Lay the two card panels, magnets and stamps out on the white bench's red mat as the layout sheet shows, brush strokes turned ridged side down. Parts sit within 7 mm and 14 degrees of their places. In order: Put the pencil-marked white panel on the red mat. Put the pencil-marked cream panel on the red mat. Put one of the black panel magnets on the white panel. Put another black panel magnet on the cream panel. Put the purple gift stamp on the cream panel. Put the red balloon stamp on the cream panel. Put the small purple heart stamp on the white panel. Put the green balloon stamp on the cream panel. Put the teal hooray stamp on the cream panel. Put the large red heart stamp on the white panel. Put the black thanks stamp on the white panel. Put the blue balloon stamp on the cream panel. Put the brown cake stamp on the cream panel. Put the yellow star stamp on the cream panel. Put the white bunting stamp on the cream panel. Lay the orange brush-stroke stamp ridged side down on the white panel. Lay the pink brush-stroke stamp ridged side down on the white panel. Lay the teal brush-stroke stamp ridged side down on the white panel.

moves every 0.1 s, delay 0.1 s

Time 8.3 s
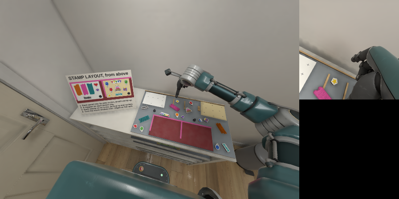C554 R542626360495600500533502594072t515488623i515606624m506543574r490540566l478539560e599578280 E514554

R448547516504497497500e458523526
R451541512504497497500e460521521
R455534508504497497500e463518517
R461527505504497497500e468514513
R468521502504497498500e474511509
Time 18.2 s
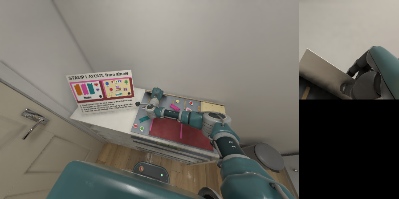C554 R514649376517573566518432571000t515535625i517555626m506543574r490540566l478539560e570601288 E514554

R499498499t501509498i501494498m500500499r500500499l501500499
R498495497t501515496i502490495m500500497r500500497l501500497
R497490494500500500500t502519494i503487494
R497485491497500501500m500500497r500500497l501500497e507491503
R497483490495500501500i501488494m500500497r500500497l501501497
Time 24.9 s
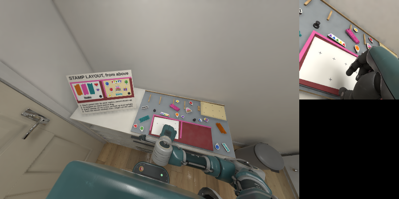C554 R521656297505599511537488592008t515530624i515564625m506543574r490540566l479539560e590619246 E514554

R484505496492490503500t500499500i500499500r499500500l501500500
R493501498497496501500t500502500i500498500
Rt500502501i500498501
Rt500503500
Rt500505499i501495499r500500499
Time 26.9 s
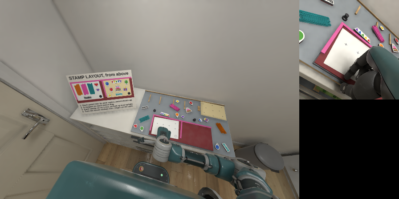C554 R516665296500600501525499597001t515535625i516558625m506544574r491540566l479539560e590619246 E514554

R499501499
R499502499
hold
R499502499
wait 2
R499501501
R500501503i499501501
R500501505
R500501505i499503502
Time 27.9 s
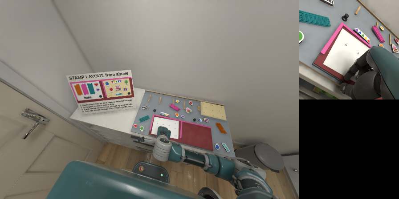C554 R517665297499600501525499597000t515535625i516555625m506543574r491540566l479539560e591619246 E514554

R500501504i499505502
R500500502i499507502
R499497500i498509502
R499492498i498509502
R499484498
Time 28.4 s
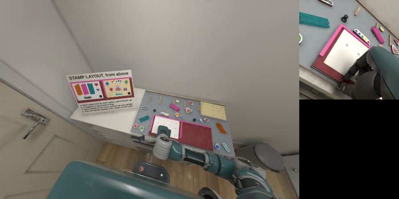C554 R517663297500600501525499597002t515535625i515562627m506544574r491540566l479539560e591619246 E514554

R499479499i500499499e502496508
R499484499i501497499
hold
hold
hold
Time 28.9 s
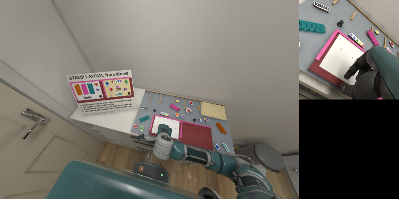C554 R517657297500600501525499597001t515535625i516559626m506544574r491540566l479539560e591618248 E514554

R508496497
R520493495
R535493492
R545496490e542466472
R550499488e544459467
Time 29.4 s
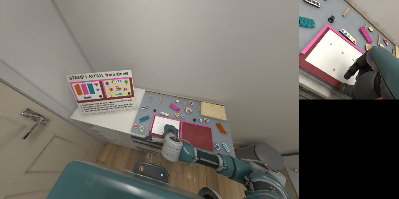C554 R530655294500600501525499597001t515535625i516559626m506544574r491540566l479539560e603609240 E514554

R549502489e539457465
R539506491
R527507494
R514505496500500499500
hold
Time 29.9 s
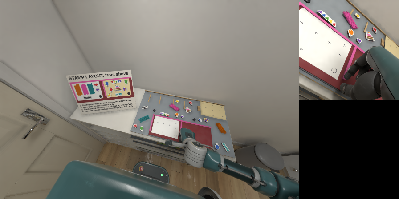C554 R548658291500600501525499597001t515535625i516559626m506544574r491540566l479539560e615594228 E514554

hold
hold
R499508500
R499515500
R499515499
R499510499
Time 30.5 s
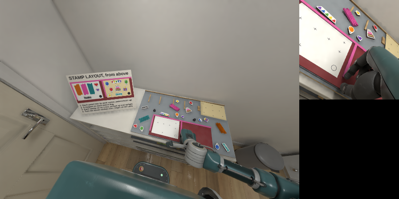C554 R549662291500600501525499597001t515535625i516559626m506544574r491540566l479539560e614596227 E514554

R498507499
R498504500
R499502500
hold
hold
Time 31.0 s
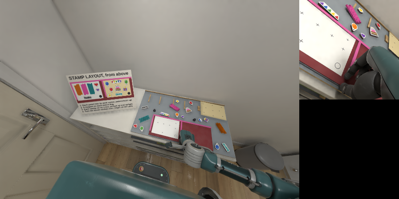C554 R548665291500600501525499597001t515535625i516559626m506544574r491540566l479539560e614597227 E514554

R499501499
R499502499
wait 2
R496501499i499500500
R494501500
R492501500
R492501500
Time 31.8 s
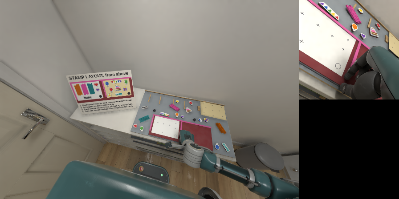C554 R548665291500600501525499597001t515535625i516558626m506544574r491540566l479539560e613598228 E514554

R492501500
R493501500
R495501500
Ri500500499
R498497499
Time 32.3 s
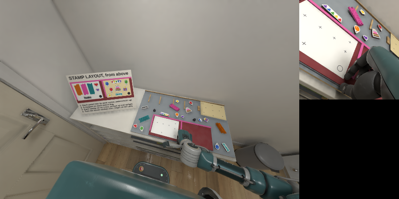C554 R545665292500600501526499597001t515535625i516558626m506544574r491540566l479539560e612600229 E514554

R499491499
R500483499e507489501
R500479499i500501501
R500485499
hold
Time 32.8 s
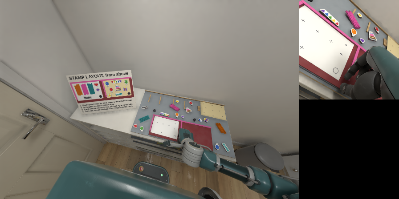C554 R546658291500600501525499597001t515535625i516558625m506544574r491540566l479539560e614597230 E514554

hold
hold
R508492506t500495500i499505500
R520485514501500500500t500489500i499510500
R534485523t500485500i499515500
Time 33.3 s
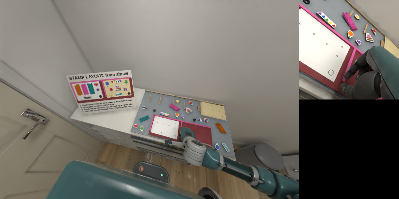C554 R552654295500600501525499597011t515528625i515565626m506544574r491540566l479539560e616593229 E514554

R544490529501499500500t500483500i500517500
R550493533502500500500t500482500i500518500
R552494534502500499500t500482500i500518500
R552496535502500499500t500482500i500518500
R553497536503500499500t500482499i500516499
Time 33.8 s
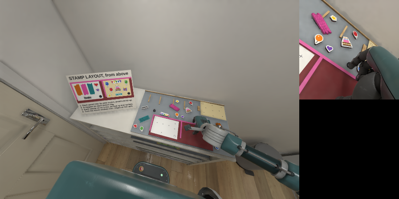C554 R576652311501600503525497597049t515503625i515592626m506544574r491540566l479539560e622579225 E514554

R553499535t500485498i500514498
R553500535502500500500t500491498e503490506
R553502535502500500500
R553503535503500499500
R551506533
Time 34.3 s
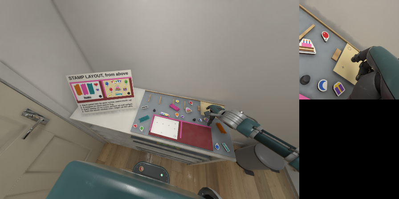C554 R604652330502600506524494597071t515488623i515605624m506544574r491540566l479539560e622575228 E514554

R547509531502500499500
R538514525502501499500
R526517518
R513513508501500499500
R503505502
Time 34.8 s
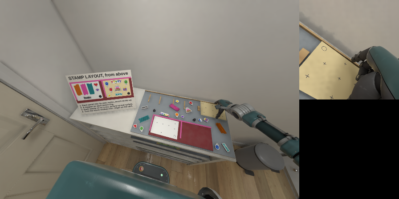C554 R622659341502600508525492597071t515488623i515605624m506544574r491540566l479539560e620579237 E514554

hold
hold
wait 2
R498500499
hold
R497499499
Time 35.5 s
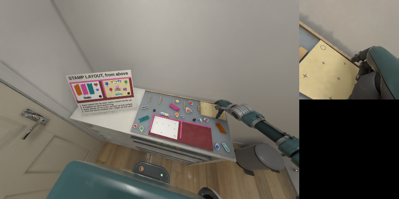C554 R622659342503600508524491597071t515488623i515605624m506544574r491540566l479539560e620579237 E514554

hold
hold
hold
R499507498
R499514498
R498516499
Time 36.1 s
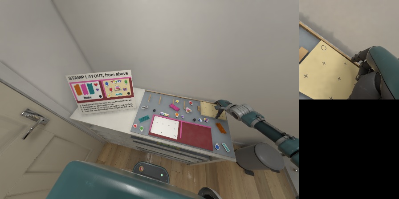C554 R622661341503600508524491597071t515488623i515605624m506544574r491540566l479539560e620581237 E514554

R499512501
R500507503
R500503504
R498500501
R498500497499500500500
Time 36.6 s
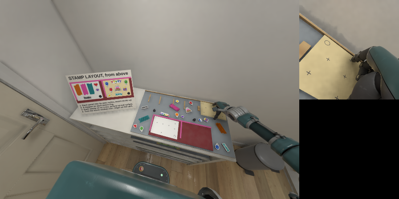C554 R622666343503600508524491597071t515488623i515605624m506544574r491540566l479539560e618583239 E514554

R499501497494500501500e500494509
R499503499491500502500
R498502502492500502500
R498502501
R500501503
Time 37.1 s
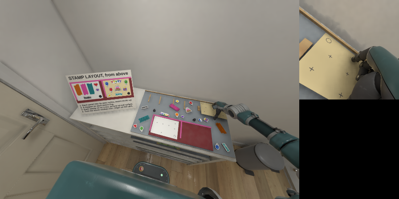C554 R622667343500600498525502597072t515488623i515606624m506544574r491540566l479539560e618581244 E514554

R501500506502500500500
R500495505508500498500i501500500
R499488501515500496500
R498483498518500495500
R497483497518500495500t500504501
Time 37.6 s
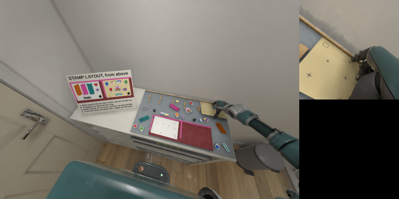C554 R623664345504599513524487596075t515485622i516606624m506544574r491540566l479539560e619583238 E514554

R497484498517500496500t500504501
R498485499516500496500
R498486500516500496500t500503501
R497488500517500496500
R498489500517499496500t500501500
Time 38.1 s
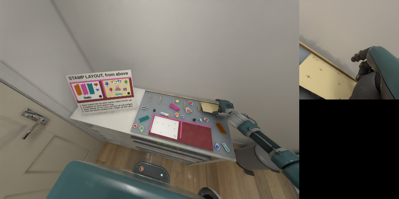C554 R622656346511589544522455587071t515489623i516606624m506544574r491540566l479539560e615594225 E514554

R499490500517500496500
R499490500517500495500t500499500
R500492499515501495500t500498500
R501496498510501497500
R501499498
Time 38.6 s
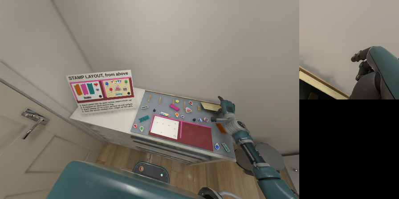C554 R622651347516575564518434573072t515488623i516606624m506544574r491540566l479539560e599615217 E514554

hold
hold
hold
hold
hold
Rt500504501i499490502
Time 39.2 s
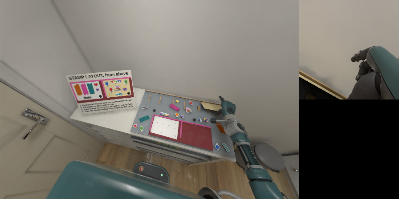C554 R623651347517574565518433571072t515488623i516606624m506544574r491540566l479539560e598616217 E514554

Rt500509502i499484502
Rt500511501i499484501
Rt500513500i500488500
Rt500510500i500489500
Rt500511500i500488500
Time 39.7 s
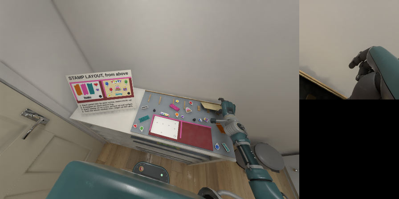C554 R623651347517574565518433571045t515504624i515584625m506544574r491540566l479539560e598616217 E514554

Rt500512500i500488500
Rt500511500i500488500
Rt500510500i500487500
Rt500509500i501487500
Rt500510500i500494500
